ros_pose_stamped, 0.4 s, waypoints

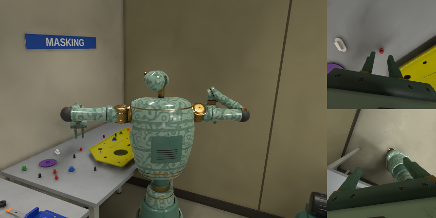R 284 -428 242, -1 0 -100, -98 -18 1, 110. L 389 536 106, 0 -1 -100, 6 -100 1, 33. Base. Camera -1403 291 794, 95 -20 -26, -20 -98 3
right_pose: {position: {x: 0.2839, y: -0.4283, z: 0.2418}, orientation: {x: 0.767, y: -0.641, z: -0.003, w: 0.006}}
right_gripper: {position: 0.1100}
left_pose: {position: {x: 0.3886, y: 0.5364, z: 0.1065}, orientation: {x: 1.000, y: 0.030, z: -0.002, w: 0.005}}
left_gripper: {position: 0.0333}
base: {forward: 0.0000, left: 0.0000, turn_left: 0.000}

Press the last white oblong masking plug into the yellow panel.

right_pose: {position: {x: 0.2841, y: -0.4285, z: 0.2417}, orientation: {x: 0.768, y: -0.640, z: -0.004, w: 0.006}}
left_pose: {position: {x: 0.3526, y: 0.6780, z: 0.0815}, orientation: {x: 0.971, y: 0.240, z: -0.001, w: -0.001}}
base: {forward: 0.0001, left: 0.0000, turn_left: 0.000}
